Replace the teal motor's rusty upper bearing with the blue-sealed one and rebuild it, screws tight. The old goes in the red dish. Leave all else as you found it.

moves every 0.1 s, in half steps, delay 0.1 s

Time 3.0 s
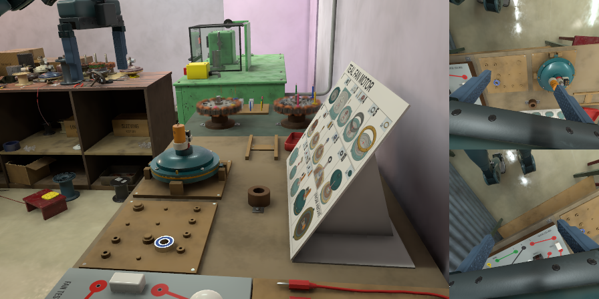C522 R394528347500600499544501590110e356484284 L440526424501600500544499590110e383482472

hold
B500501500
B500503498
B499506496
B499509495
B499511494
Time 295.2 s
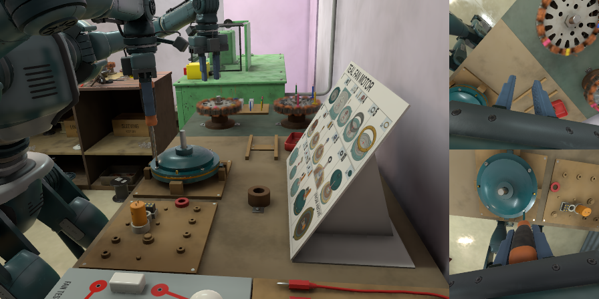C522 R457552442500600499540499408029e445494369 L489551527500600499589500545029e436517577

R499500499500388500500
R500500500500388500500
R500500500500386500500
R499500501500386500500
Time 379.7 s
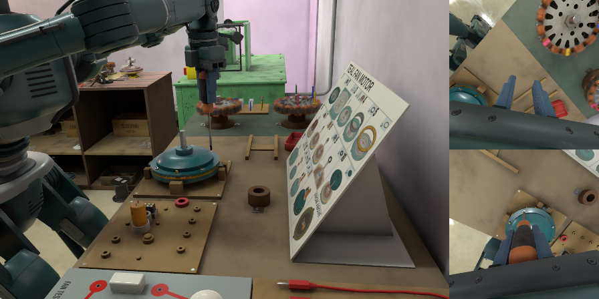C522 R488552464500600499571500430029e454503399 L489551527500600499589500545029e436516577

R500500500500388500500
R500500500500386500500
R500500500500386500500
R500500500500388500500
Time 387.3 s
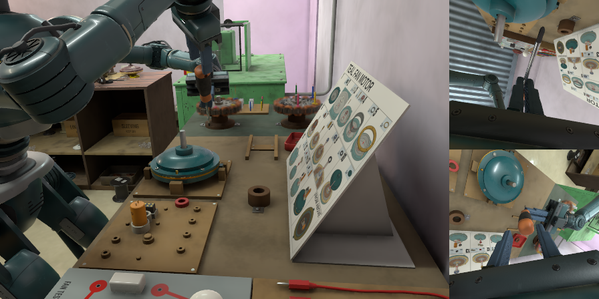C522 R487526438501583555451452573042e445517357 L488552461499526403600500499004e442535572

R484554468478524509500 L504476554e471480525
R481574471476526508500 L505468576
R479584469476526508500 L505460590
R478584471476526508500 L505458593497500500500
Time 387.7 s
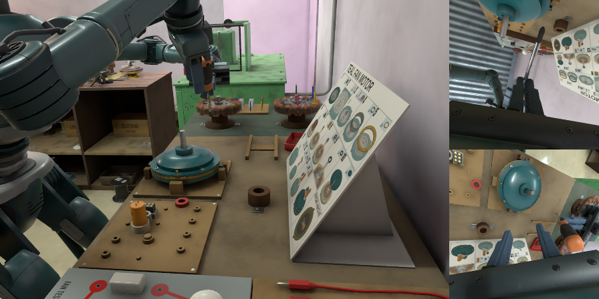C522 R482543430505593537471466589042e441519352 L489544479500526403600500500004e433530578

R479584472476526511500 L505460593
R479584472476528511500 L505460593
R478584471476528508500e493508490 L507460592
R477584470476526508500e496512496 L507460592
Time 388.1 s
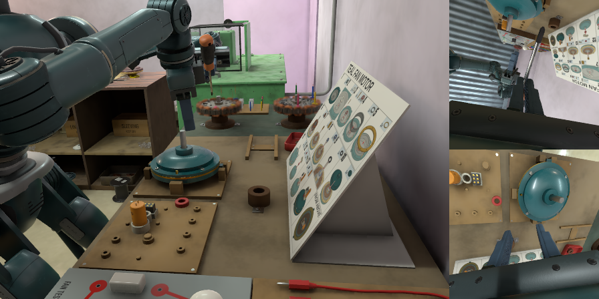C522 R478559425505598522490479597042e440522350 L490537496500525403600500500004e424526583

R479582469478526509500e497518497 L505464579
R478582471476526511500 L504474559
R478574474479522508500 L502486535
R482560478483518506500 L502494516
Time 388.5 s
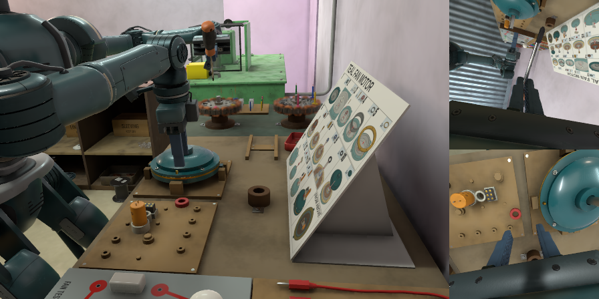C522 R473576419501600504509496599042e439527350 L491531510500525403600500500004e420524584

R490538485487512505500
R494516494
hold
hold
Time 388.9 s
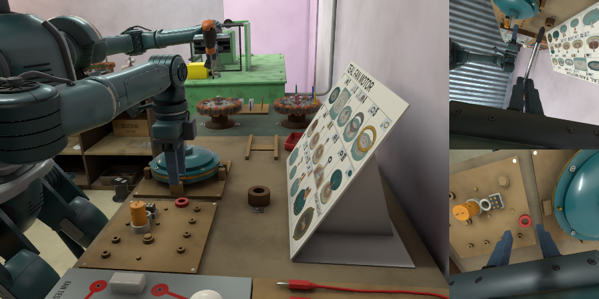C522 R472581417499600499514501599042e440528350 L491531510500525403600500500004e420524584

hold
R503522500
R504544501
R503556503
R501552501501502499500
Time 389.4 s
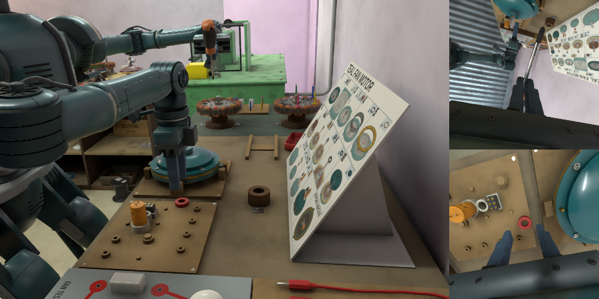C522 R472587417499600499514501599042e440532351 L491531510500525403600500500004e420524584

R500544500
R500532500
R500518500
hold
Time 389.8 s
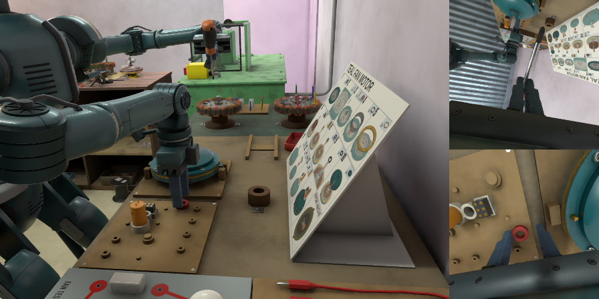C522 R472594417500600499515501599042e439535351 L491531510500525403600500500005e420524584

hold
R500490500
R500466500
R500434497
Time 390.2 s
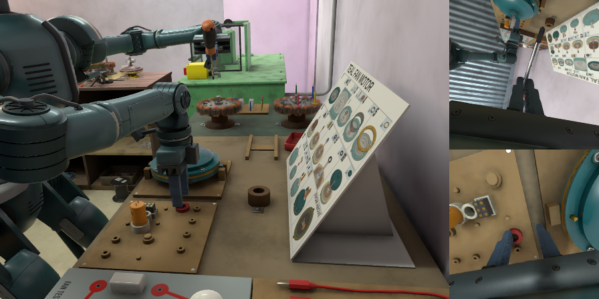C522 R472591417500600499515501599042e439533351 L491531510500525403600500500005e420524584

R500424494
R501468490 L500498500
R503524489
R501556490
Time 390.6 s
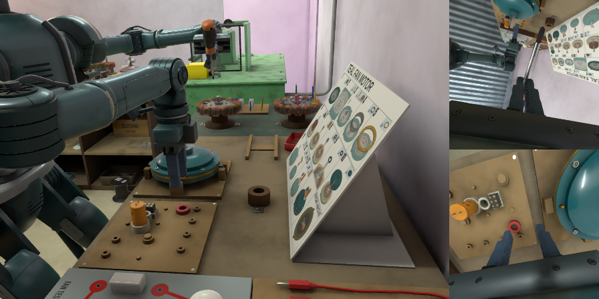C522 R472585415500600499515501599042e439531349 L491531510500525403600500500005e420524584

R501556496
R500546500
R500532503
R500518500
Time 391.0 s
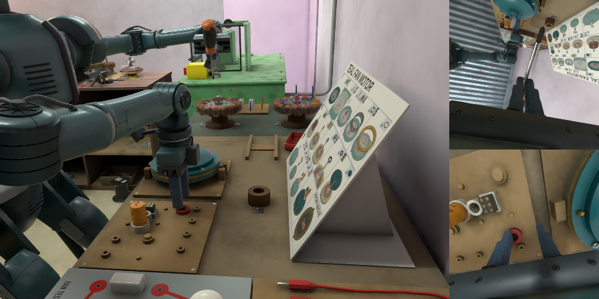C522 R473594415500600499515501599042e438535349 L491531510500525403600500500005e420524584

hold
hold
R500488500
R501464499
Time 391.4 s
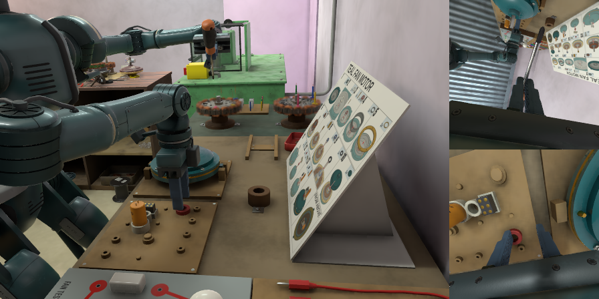C522 R473594415500600499515501599042e438535350 L491531510500525403600500500005e420524584

R503432491
R502424483
R505468477
R506524476
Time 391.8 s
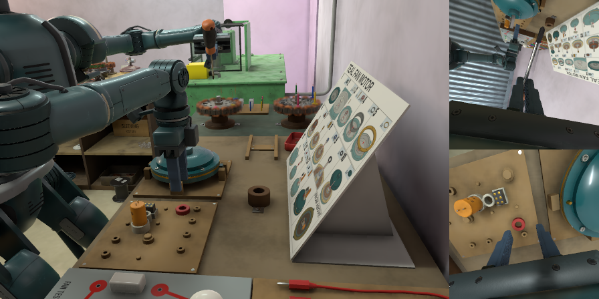C522 R473582412500600499515501599042e437529347 L491531510500525403600500500005e420524584

R504556484
R501558496
R499548499
R500534500
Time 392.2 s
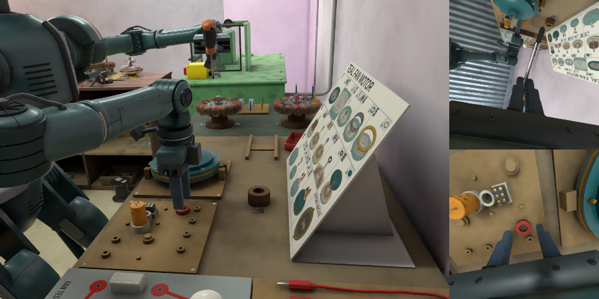C522 R474594410500600499515501599042e435534346 L491531510500525403600500500005e420524584

R500518500
hold
hold
R500500500500500500481
hold
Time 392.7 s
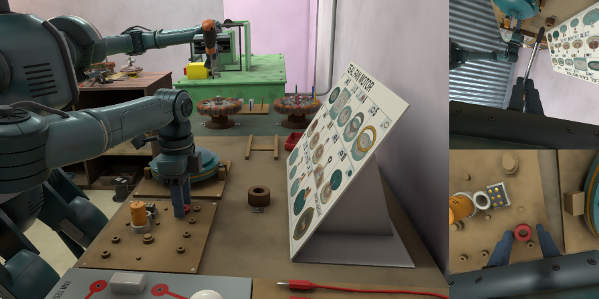C522 R474596410500600499515501599042e435535346 L491531510500525403600500500005e420524584

hold
hold
R500496500
R500478500
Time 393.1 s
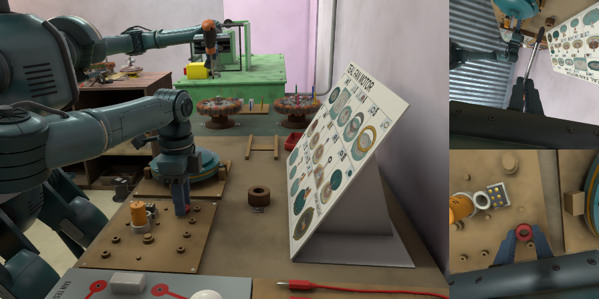C522 R474596410500600499515501599029e435535346 L491531510500525403600500500005e420524584

R500456500500500500493
R500428500500500500504
R500406500
R500394508e511442505
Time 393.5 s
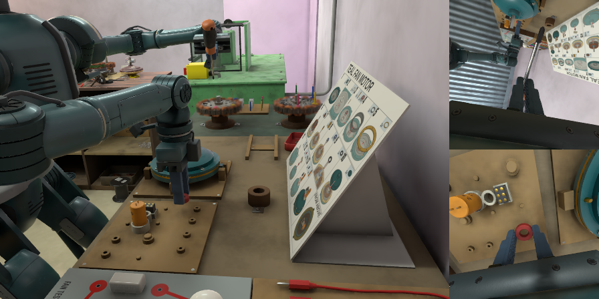C522 R474584410500600499515500599029e436529346 L491531510500525403600500500005e420524584

R501398523e520444519
R501420545499512501500
R502446568500524500500
R504472589500532500500
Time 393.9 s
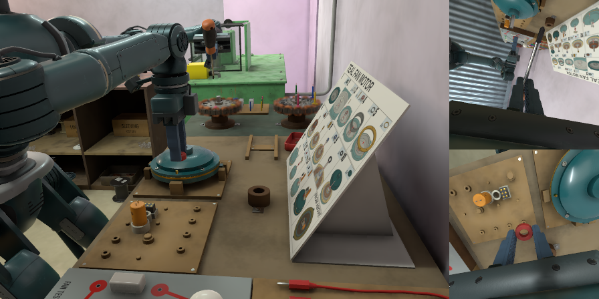C522 R474564419500600499524501597029e442519353 L491531510500525403600500500005e420524584

R504486603501534501500
R504496609501534501500
R503498605500534500500
R502500585501528499500
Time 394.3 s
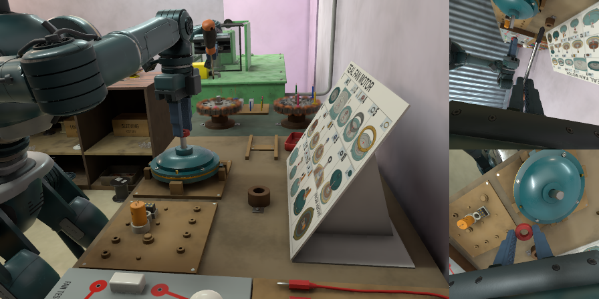C522 R475562438499600499545501590029e452517372 L491531510500525403600500500005e420524584

R502500559501518499500
R501500531501510499500
hold
hold
